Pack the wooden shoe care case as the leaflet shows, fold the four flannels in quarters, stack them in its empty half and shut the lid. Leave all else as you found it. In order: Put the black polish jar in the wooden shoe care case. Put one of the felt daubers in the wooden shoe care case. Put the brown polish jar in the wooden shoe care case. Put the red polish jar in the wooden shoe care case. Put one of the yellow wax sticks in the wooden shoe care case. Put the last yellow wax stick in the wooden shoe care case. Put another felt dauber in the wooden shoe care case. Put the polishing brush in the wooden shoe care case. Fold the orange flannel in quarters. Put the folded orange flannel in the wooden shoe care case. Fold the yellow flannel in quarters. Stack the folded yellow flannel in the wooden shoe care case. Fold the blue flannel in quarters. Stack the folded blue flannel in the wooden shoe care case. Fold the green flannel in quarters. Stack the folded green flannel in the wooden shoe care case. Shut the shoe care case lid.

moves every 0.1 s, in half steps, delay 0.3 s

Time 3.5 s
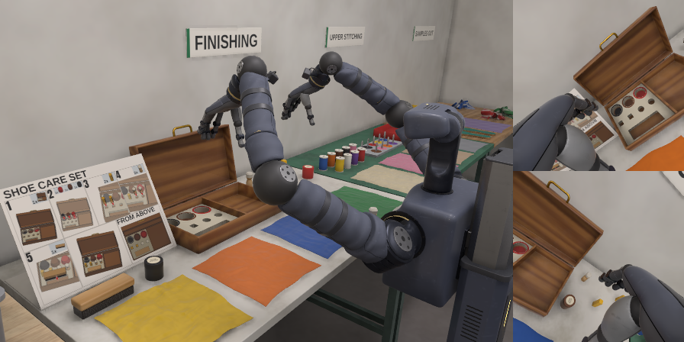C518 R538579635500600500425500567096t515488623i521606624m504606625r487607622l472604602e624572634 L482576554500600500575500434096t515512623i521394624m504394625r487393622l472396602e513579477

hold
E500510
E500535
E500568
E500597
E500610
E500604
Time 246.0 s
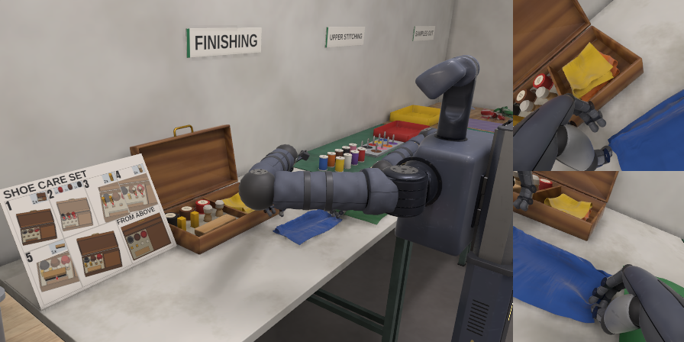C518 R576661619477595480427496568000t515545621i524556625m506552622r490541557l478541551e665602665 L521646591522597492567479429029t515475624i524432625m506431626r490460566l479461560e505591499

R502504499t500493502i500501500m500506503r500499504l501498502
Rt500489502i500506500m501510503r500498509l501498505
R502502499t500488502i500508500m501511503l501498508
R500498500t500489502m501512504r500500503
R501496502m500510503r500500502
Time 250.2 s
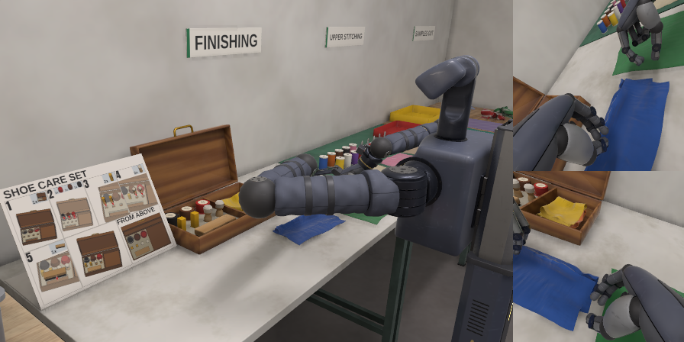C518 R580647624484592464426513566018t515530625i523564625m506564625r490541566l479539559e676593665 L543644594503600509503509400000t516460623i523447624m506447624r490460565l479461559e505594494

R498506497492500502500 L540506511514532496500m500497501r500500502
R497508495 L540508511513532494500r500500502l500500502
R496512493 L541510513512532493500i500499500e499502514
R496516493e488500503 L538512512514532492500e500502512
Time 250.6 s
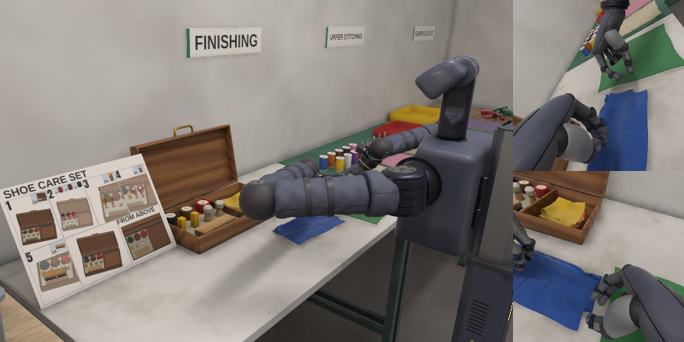C518 R579648623483589459426516566018t515530625i523564625m506564625r490541566l479539559e677593665 L551644596505598518480518404000t515459623i523446625m506446625r490460565l479461558e505596494

R497516495 L538510512515532493500e500506516
R497516495 L541510513515530493500e502512522
R497518495 L539512514513530494500
R495516496 L537514515513530494500
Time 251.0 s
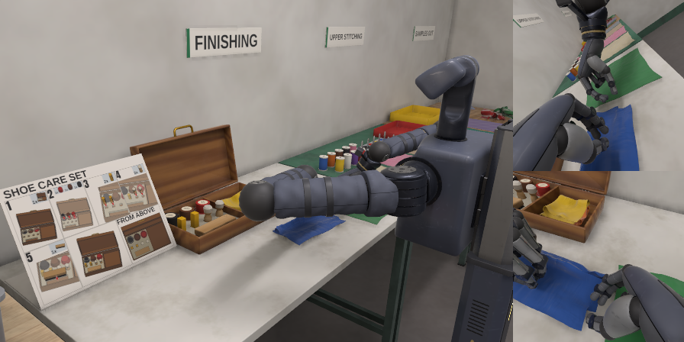C518 R579651622483589457426517565018t515530625i523564625m506564625r490541566l479539559e676594665 L560646599514596525459529413003t515462624i524444625m506444625r490460566l478461560e505597496

R495516496 L533518515513528494500
R497514495 L529530513510518497500
R497512495 L523538512
R498508497 L518534510500502500500e505512523
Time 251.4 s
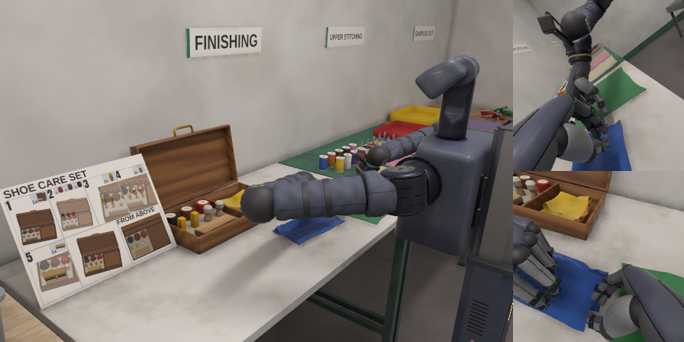C518 R578654621483589457426517565018t515530625i523564625m506564625r490541566l479539559e674596665 L568649602524592530443539427003t515462624i524444625m506444625r490460566l478461560e506601501

R499506498 L511524507e503506517
L505512504
hold
hold
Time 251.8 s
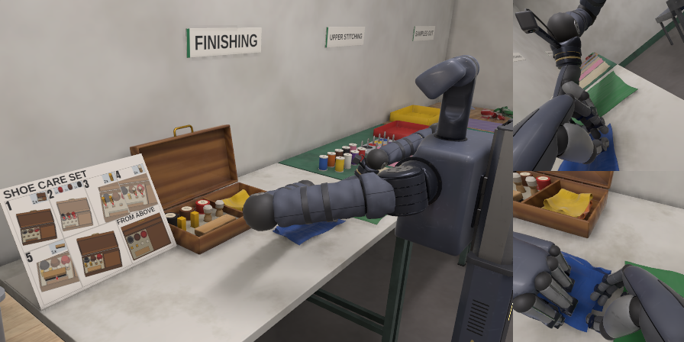C518 R577656620483589457426517565018t515530625i523564625m506564625r490541566l479539559e673597665 L573656605527591530439541432003t515462624i524444625m506444625r490460566l478461560e508608506

R500500500 L502500499
L502506499
L502508499
L500508500
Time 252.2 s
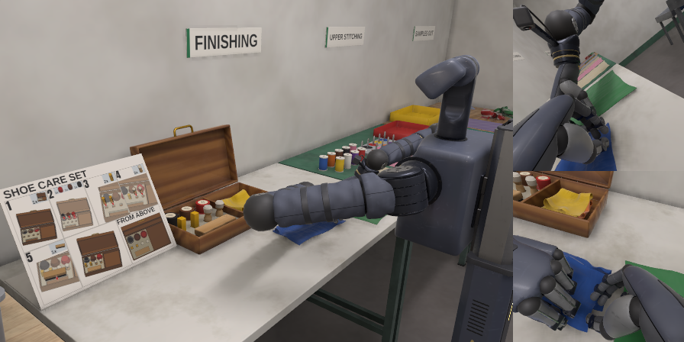C518 R577657620483589457426517565018t515530625i523564625m506564625r490541566l479539559e673597665 L573657605527591530439541432003t515462624i524444625m506444625r490460566l478461560e508609507

L500504500
L500502500
L502502499
L500504500
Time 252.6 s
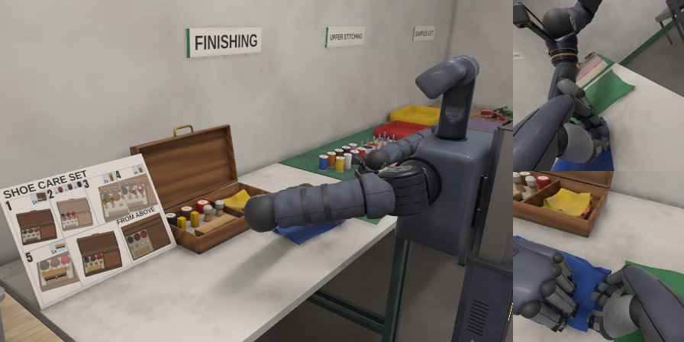C518 R577657620483589457426517565018t515530625i523564625m506564625r490541566l479539559e673597665 L574658605527591530439541432003t515462624i524444625m506444625r490460566l478461560e508610507

hold
hold
hold
L500502500
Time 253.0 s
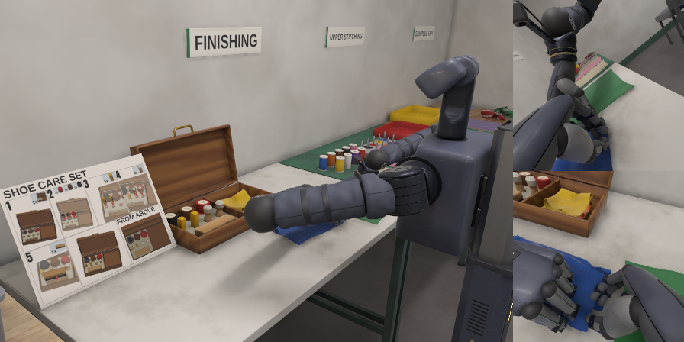C518 R577657620483589457426517565018t515530625i523564625m506564625r490541566l479539559e673597665 L574659605527591530439541432003t515462624i524444625m506444625r490460566l478461560e508610507

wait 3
R500502500
R499506498 L502502499
R499508498
R499506498 L500502500t499501500
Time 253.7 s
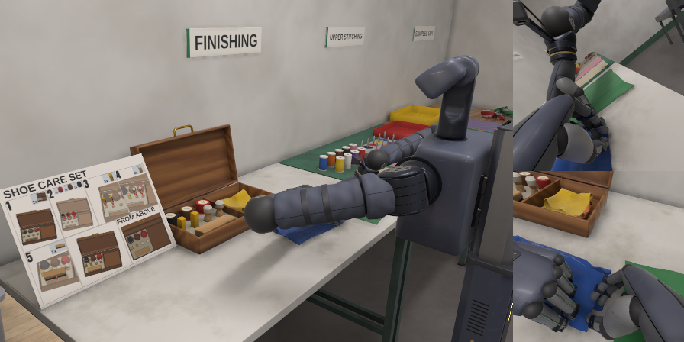C518 R577657620483589457426517565018t515530625i523564625m506564625r490541566l479539559e673597665 L574659605527591530439541432003t515462624i524444625m506444625r490460566l478461560e508610507

R500504500 L500504500
R500504500
Lt500502501
R500502500 Lt500503501
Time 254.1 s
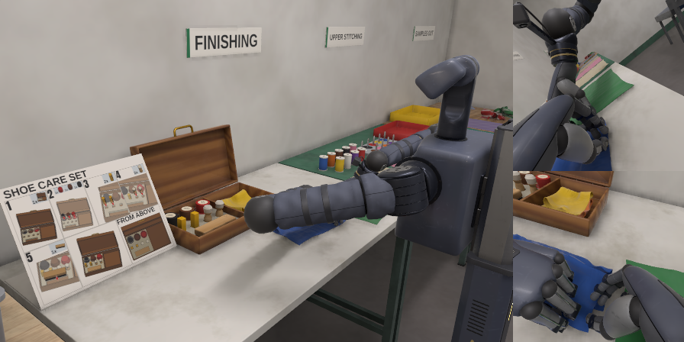C518 R577658620483589457426517565018t515530625i523564625m506564625r490541566l479539559e672598665 L574660605527591530439541432002t515461624i524444625m506444625r490460566l478461560e508610507

R500502500
R500504500
Lt500504501
hold
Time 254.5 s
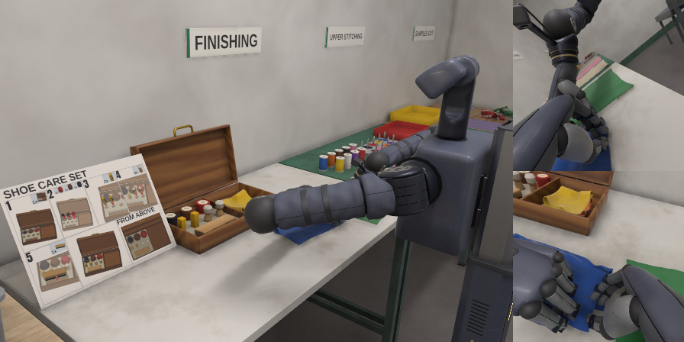C518 R577659620483589457426517565018t515530625i523564625m506564625r490541566l479539559e672598665 L574660605527591531439541432001t515461624i524444625m506444625r490460566l478461560e508611507

Lt500504502
hold
Lt500505502
R500502500 Lt500505501
R500504500
R500506500 Lt500506501
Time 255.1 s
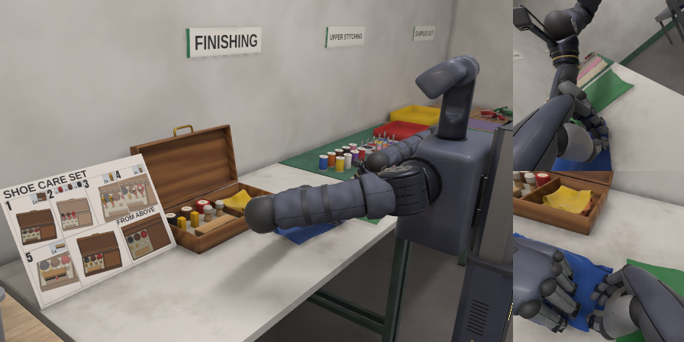C518 R577659620483589457426517565018t515530625i523564625m506564625r490541566l479539559e672599665 L574659605527591531439541432001t515461625i524444625m506444625r490460566l478461560e508610507

hold
hold
R502506499m500501501 Lt500506501
hold
Rm499502502
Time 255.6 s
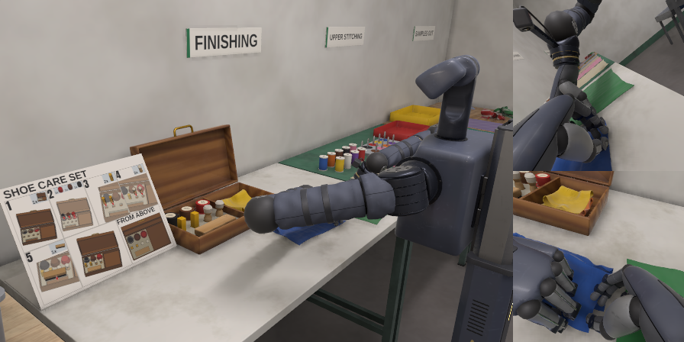C518 R577659620482589458426516565018t515530625i523564625m507562624r490541566l479539559e672599665 L574659605527591531439541432002t515461624i524444625m506444625r490460566l478461560e508610507

Lt500506501
R503506498
R507506496m500503502 Lt500507501
R509508492
R511508491m500503502 Lt500507502
R511506491 Lt500506502
R511506491m500504502
R510508489 L499506498t500506502
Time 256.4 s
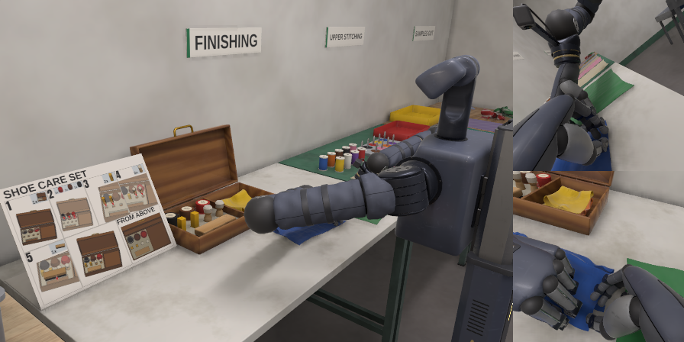C518 R577659619482589458426516565017t515530625i523564625m506562625r490541566l479539559e673599665 L574659605527591531439541432003t515462624i524444625m506444625r490460566l478461560e508611507

R511508491
R511508491
R513508490 L500504500
R513508490
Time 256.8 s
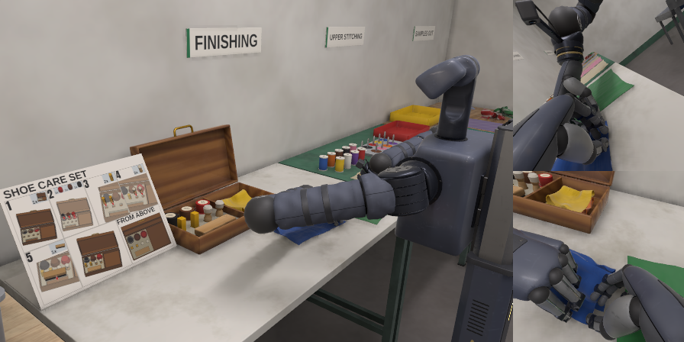C518 R579659617482589458426516565018t515530625i523564625m506564625r490541566l479539559e674599665 L574659605527591531439541432003t515462624i524444625m506444625r490460566l478461560e508611507

R511508491 Lt500507502
R511508491
R511506491
R513506490
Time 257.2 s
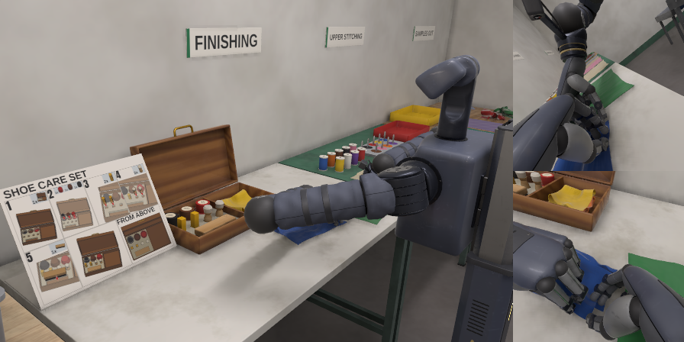C518 R581659616482589458426516565018t515530625i523564625m506564625r490541566l479539559e675600665 L574659605527591531439541432003t515462624i524444625m506444625r490460566l478461560e508610507

R509508492m499501501
R508508493 Lt500507501
hold
hold
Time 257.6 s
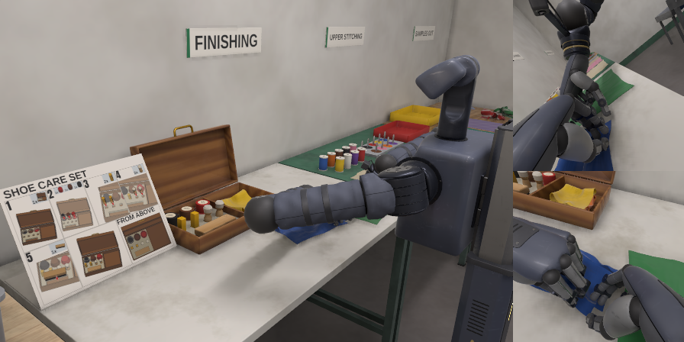C518 R583659614482589458426516565019t515530625i523564625m506564626r490541566l479539559e676600664 L574659605527591531439541432003t515462625i524444625m506444625r490460566l478461560e508610507

L499506498
hold
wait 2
Rm500501501
R500500500500500500500t500492499i500508500m500510501
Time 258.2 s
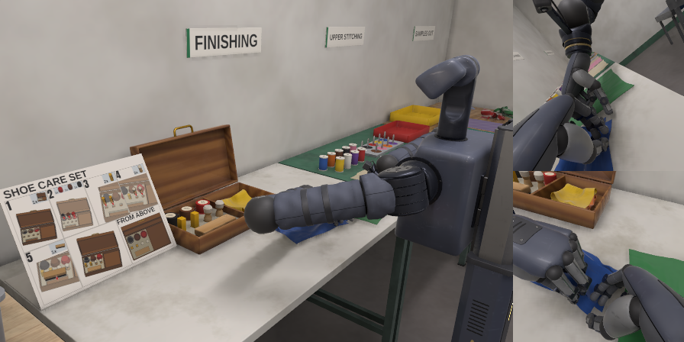C518 R584659613482589458426516565018t515530625i523564625m506564625r490541566l479539559e676600664 L574659605527591531439541432003t515462624i524444625m506444625r490460566l478461560e508611506

R502498499499500498500t500491499m500513501
R501492502m500513501
R500486504t500497500m500509501
R495484508502496503500m500503500
R492488510508486509500m500496499 Lt500508502
R489492513512480512500m500495499 L500504500
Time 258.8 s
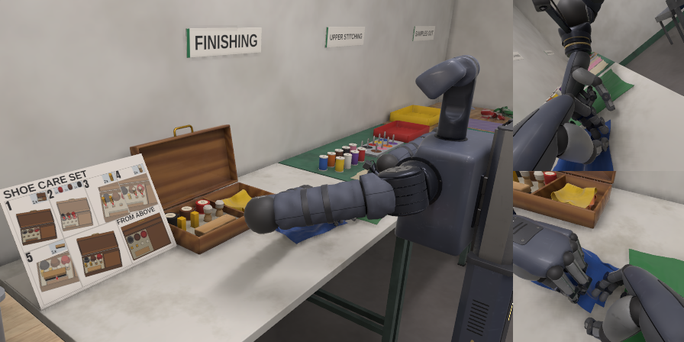C518 R584658613483589457426517565035t515523624i523571625m506574626r490541566l479539559e676600664 L574659605527591531439541432003t515462624i524444625m506444625r490460566l478461560e508611506

R489496513513478513500m500496499
R488498512512476516500m500498500
R488500512512476516500 L499506498
R487502510509482511500
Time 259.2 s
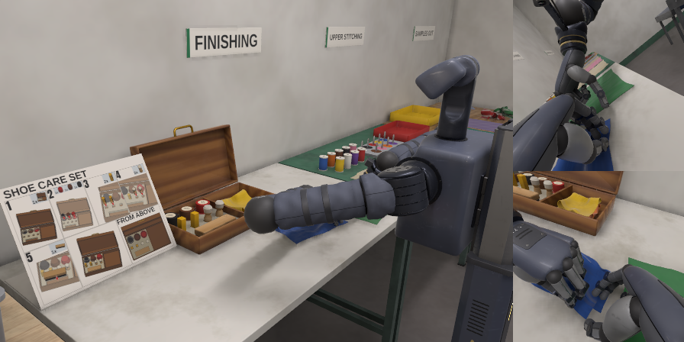C518 R583656616482590460420510559036t515522624i523572625m506574625r490541566l479539559e679598664 L574659605527591531439541432003t515462624i524444625m506444625r490460566l478461560e508610507

R486504508506492506500 Lt500507501
R486506508
R489506505
Lt500506502
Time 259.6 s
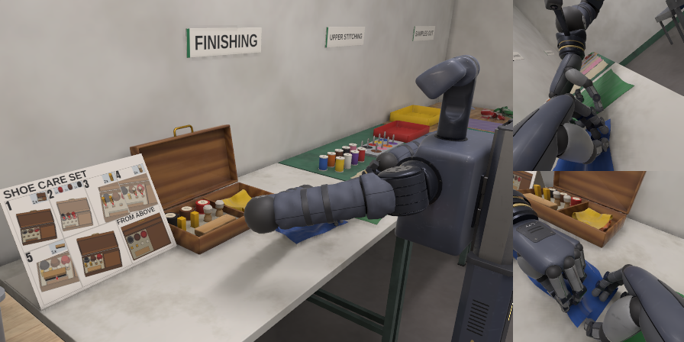C518 R580655618479591465411497546035t515522624i523572625m506572625r490541566l479539559e682598663 L574659605527591531439541432003t515463625i524444625m506444625r490460566l478461560e508610507

hold
hold
hold
R498502501
